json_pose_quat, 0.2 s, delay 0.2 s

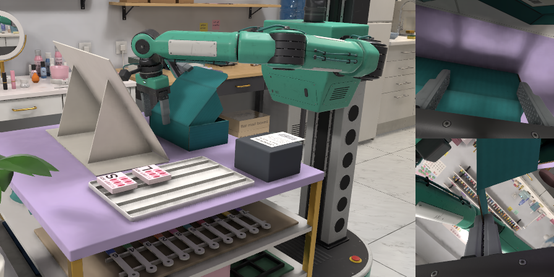R 570 -26 184, 11 99 -9, -56 -1 -83, 1. L 709 12 67, -14 0 -99, 0 -100 0, 92. Base. Camera 1355 1118 406, -57 -76 -30, -80 59 3
{"right": {"position": [0.570, -0.026, 0.184], "rotation": [0.657, -0.691, 0.255, 0.161], "gripper": 0.001}, "left": {"position": [0.709, 0.012, 0.067], "rotation": [0.001, -0.998, -0.001, 0.069], "gripper": 0.092}, "base": [0.000, 0.000, 0.000]}

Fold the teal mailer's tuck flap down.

{"right": {"position": [0.559, -0.026, 0.159], "rotation": [0.704, -0.706, 0.063, -0.035], "gripper": 0.000}, "left": {"position": [0.709, 0.012, 0.066]}}
